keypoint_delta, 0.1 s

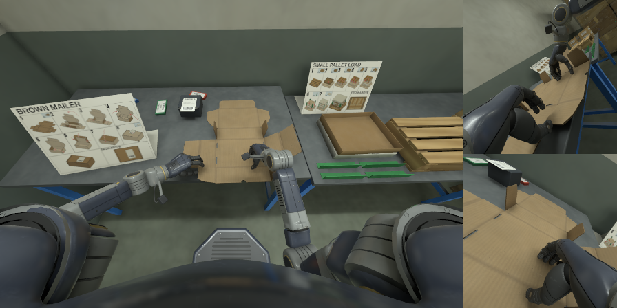R 100 629 373, -19 98 3, -2 -3 100, 62, tips 15 8 125, 21 85 125, 4 86 125, -13 86 121, -28 88 109. L -150 611 320, 45 83 34, -66 56 -49, 25, tips 24 -30 123, 24 -70 125, 6 -70 125, -10 -40 66, -21 -39 60. Base. Head 0 57. Camera 648, 0 84 54, 100 0 0

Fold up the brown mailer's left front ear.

R500517499499501504499501495t501504501i500500500m500502501r500500500l500499500 L500509501499502498504496502t498504501i500501501m500500500l500500500 B500500500
